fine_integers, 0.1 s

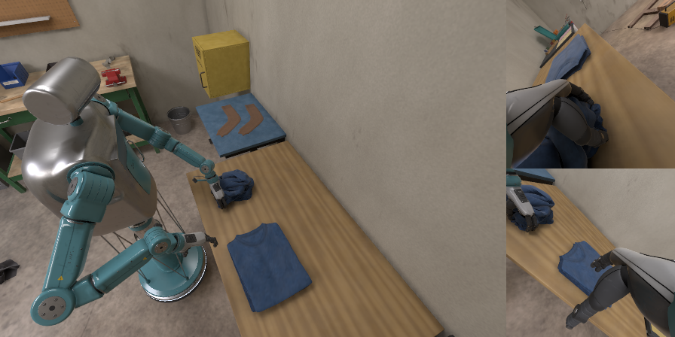R 250 -370 1028, 0 0 -100, 100 0 0, 96, tips 15 -12 123, 21 106 124, 4 106 125. L 413 -52 815, 0 0 -100, -20 98 0, 59, tips 15 -10 124, 21 -84 125, 4 -84 125. Base. Camera 299 -811 1924, 26 61 -75, 91 -41 -2
25020,-36961,102824,22199,22225,-12,9600,1502,-1199,12308,2122,10561,12426,404,10631,12534,41307,-5211,81528,-3111,31259,18,5900,1546,-1019,12425,2090,-8401,12546,434,-8436,12526,0,0,0

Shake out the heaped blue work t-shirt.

25021,-36960,102825,22199,22225,-11,9600,1500,-1198,12309,2123,10560,12426,403,10630,12534,41307,-5216,81529,-3111,31259,16,5082,1546,-1370,12424,2090,-7901,12546,434,-7936,12526,0,11,0
